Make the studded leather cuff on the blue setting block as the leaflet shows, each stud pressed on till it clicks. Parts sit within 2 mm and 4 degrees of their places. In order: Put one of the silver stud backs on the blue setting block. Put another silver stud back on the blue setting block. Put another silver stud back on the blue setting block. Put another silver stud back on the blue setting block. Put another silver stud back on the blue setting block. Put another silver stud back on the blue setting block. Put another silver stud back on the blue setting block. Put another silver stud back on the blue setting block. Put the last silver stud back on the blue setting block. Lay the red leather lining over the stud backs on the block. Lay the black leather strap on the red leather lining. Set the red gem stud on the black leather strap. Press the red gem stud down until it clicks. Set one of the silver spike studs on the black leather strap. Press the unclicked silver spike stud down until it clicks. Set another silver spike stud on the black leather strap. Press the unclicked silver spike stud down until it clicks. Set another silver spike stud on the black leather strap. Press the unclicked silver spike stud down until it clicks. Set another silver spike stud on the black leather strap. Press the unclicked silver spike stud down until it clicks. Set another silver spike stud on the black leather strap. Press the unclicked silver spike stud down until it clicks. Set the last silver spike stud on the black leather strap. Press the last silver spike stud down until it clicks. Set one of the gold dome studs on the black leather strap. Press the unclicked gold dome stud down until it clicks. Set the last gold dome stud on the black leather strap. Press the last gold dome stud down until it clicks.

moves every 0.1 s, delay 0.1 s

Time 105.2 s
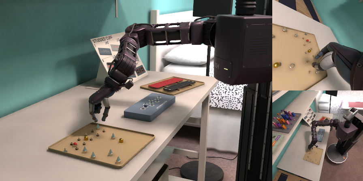C516 R464600515501600499403501476006t513526604i513553606m505536562r492534555l482533550e498538583

R471500458501518501500i500499500
R471501458500519501500
R472501458500518501500e507506432
R475504462500516500500
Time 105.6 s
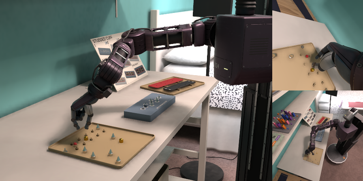C516 R452600500501600500400501499006t513526604i513553606m505537563r492534556l482533550e497541564

R478507467500514501500
R485510478500511501500
R493511488501506501500
R497508496
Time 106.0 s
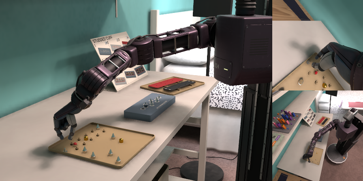C516 R443604486501600499402501520006t513526604i513552606m505537563r492534556l482533550e505546535

hold
R500501501
hold
hold
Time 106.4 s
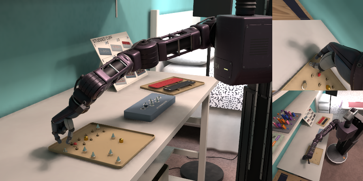C516 R442605486501600500402501521006t513526604i513552606m505537563r492534556l482533550e507546534

hold
hold
R502499501
hold
hold
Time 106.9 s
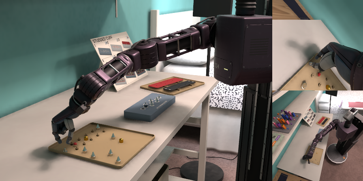C516 R442605486501600500402500521006t513526604i513552606m505537563r492534556l482533550e506546534

hold
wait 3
R502502500499503500500
R502506501499505501500
R502510501500504501500
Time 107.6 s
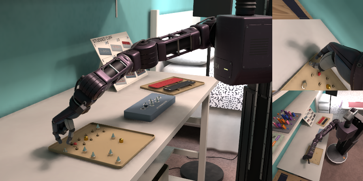C516 R442607486500600499403500524006t513526604i513552606m505537563r492534556l482533550e507547534

R502512500
R501511500
R501509500
R501505500
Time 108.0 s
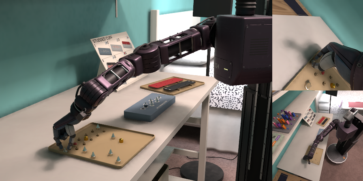C516 R443611486500600500403500526006t513526604i513552606m505537563r492534556l482533550e509550531

hold
hold
Rt500505500i501494500
hold
Ri501493500
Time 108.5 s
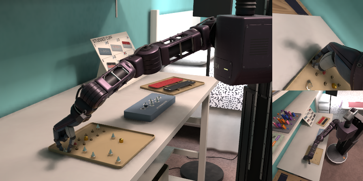C516 R443612487500600500403500526003t513528604i514550606m505537563r492534556l482533550e509551531

Rt500504500i500494499
Rt500504500i500495499
Rt500501500i500497499
Rt500503499i501495499m500500499r500500499
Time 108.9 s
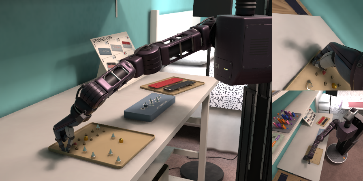C516 R443612487500600500403500526000t513531605i514545606m505537563r492534556l482533550e509550531

Rm500500498r500500498l501500499
Rm500500497l501500498
Rr500500498
R501496499
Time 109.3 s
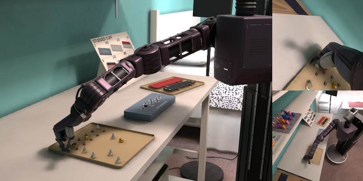C516 R443612487500600500403500526000t512530605i514544606m505537560r492534554l482533548e509550531

R501490499
R500479503500499500500
R499467509500497500500
R498466519500492500500e476475541
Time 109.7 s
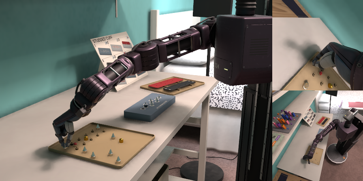C516 R442604488500600500403500524000t512530605i514544606m505537560r492534553l482533548e505546537

R497473530500486500500
R497485539500482499500
R496493542500480499500
R496499542500481499500
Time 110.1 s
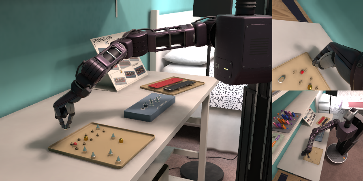C516 R441597500500600500400500505000t512530605i514544606m505537559r492534553l482533548e498540555

R496501542500481500500
R496502542500480500500e501496550
R496502542500480499500
R495501542500480499500t501503499i500497499
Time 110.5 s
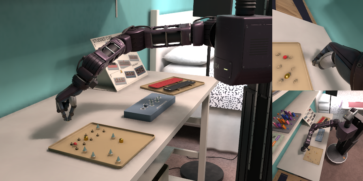C516 R439598520500600500404500473000t512530605i514544606m505537559r492534553l482533548e497538582

R495501541500481500500
R496501542500481500500
R497501541500480500500
R499501539500480500500
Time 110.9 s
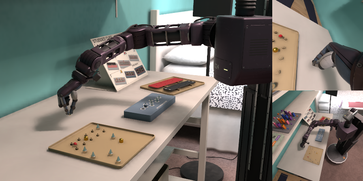C516 R437598535500600500413500451000t513530605i514544606m505537559r492534553l482533548e501538594

R502501536500480500500
R507501532500481500500e512502523
R511500529500481500500
R517500526500480500500
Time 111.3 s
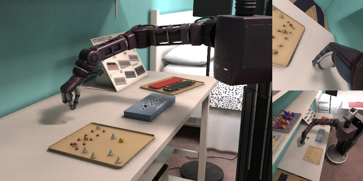C516 R438599550500600499430500429000t513530605i514544606m505537559r492534553l482533548e505540605

R521499523500480500500
R526499520500480500500
R530498516501480500500
R534498512501480500500
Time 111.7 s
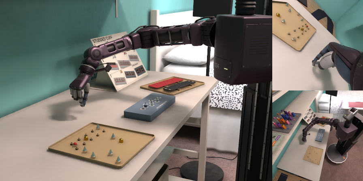C516 R447599560500600499453499412000t513530605i514544606m505537559r492534553l482533548e511541614

R539498509500480500500
R542498508500480499500
R543497507501480499500e517495519
R542497507501480500500e516494517
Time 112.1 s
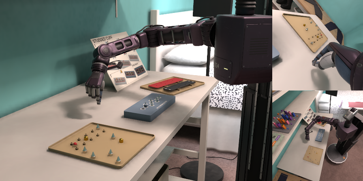C516 R465598564500600500483500402000t513530605i514544606m505537559r492534553l482533548e520541624

R543498506500480500500e516494516
R543498506500480499500e517497515
R543498506500480499500e517498514
R543498507501480499500
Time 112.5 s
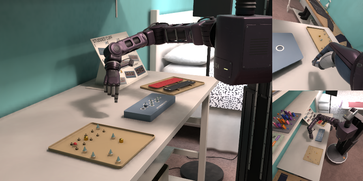C516 R480597566499600499508499400000t513530605i514544606m505537559r492534553l482533548e525539629

R543499507501481499500
R542501506501481499500
R541504506500481499500
R534508505500484499500
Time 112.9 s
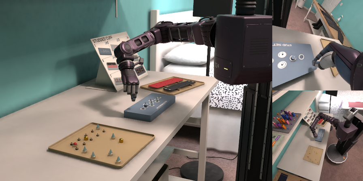C516 R498597569500600500534500406000t513530605i514544606m505537559r492534553l482533548e532538635

R521511503501490500500
R510510501501495500500
hold
hold
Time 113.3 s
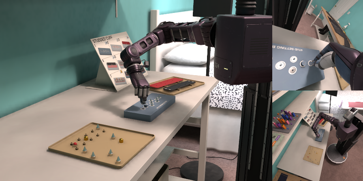C516 R506601571500600500546500411000t513530605i514544606m505537559r492534553l482533548e535538636

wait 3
R500500498
hold
hold
R500500499
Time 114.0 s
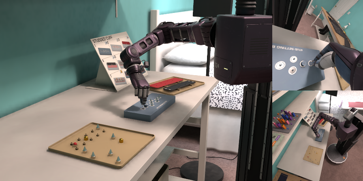C516 R505601571500600500546500411000t513530605i514544606m505537559r492534553l482533548e535539636

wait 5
R501503499
R501506499
R501508499
R501508499
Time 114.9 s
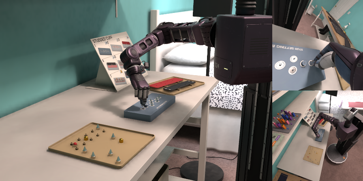C516 R506602570500600500546500411000t513530605i514544606m505537559r492534553l482533548e535539636

R501508499
R500506499
R500503499
hold
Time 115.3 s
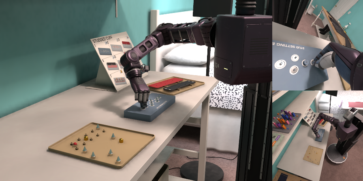C516 R506605570500600500546500411000t513530605i514544606m505537559r492534553l482533548e534540635

hold
Ri500498499
Rt500501500i500499500
Rt500499500i500501500
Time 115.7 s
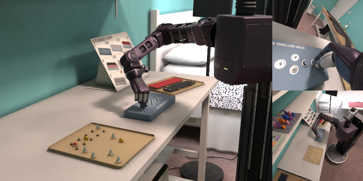C516 R506606570500600500546500411000t513530605i514544606m505537559r492534553l482533548e534540635

Rt500496500i500503500
Rt500495500i499505500
Rt500492500i499510500m500500501r500500501l500500501
Rt500497500i499508500m500500502r500500502
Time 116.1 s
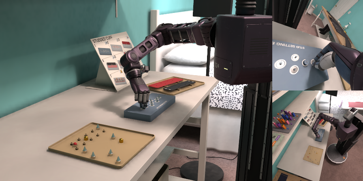C516 R506606570500600500546500411004t512526605i513548606m505537560r492534553l482533548e534540635

hold
Rl500500501
Rt500501500m500500501r500500501l500500501
hold
Rl500500501
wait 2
R501496499
R501491499
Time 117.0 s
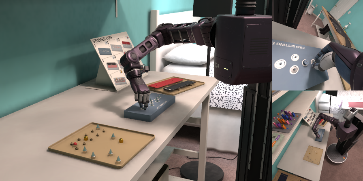C516 R506605570500600500546500411009t512524605i513555606m505537562r492534556l482533550e534540635

R500483500
R500478500
R501480499
R501487498
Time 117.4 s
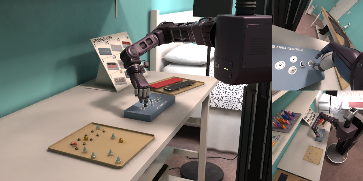C516 R506598571500600500546500411009t512524605i513555606m505537562r492534556l482533550e536538636

R500494499
R500498499
hold
hold
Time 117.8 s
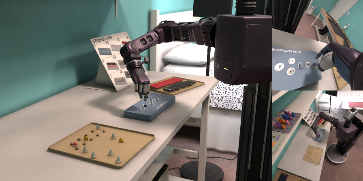C516 R506596570500600500546500411009t512524605i513555606m505537562r492534556l482533550e536537637

Rt500499500i500501500m500500501
Rt500492502i500510502m499500510
Rt500480502i502521502m499509527
Rt500471499i505529499m498532539
Rt500474496i504524496m500551531
Ri505514497m501539515
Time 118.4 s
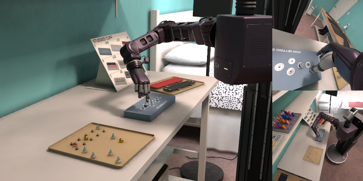C516 R506596570500600500546500411041t512506607i515575608m504545590r492534556l482533550e536538637

Rm502523502
Rm501509500
Rm500505500
R500498499
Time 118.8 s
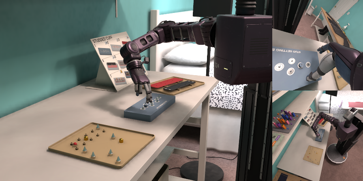C516 R506596570500600500546500411081t512490603i519588605m505588606r492534556l482533550e536538637

R500494499e500491501
R501486499e500483500
R501478499e501477500
R501474499e501475501
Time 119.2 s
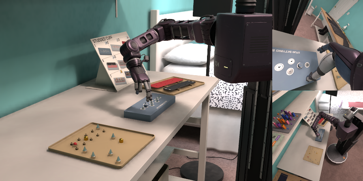C516 R506592570500600500546500411081t512490603i520588605m505589606r492534556l482533550e536532637

R500474500e501477501
R500477500e501480501
R501484499e501484500
Re499489499
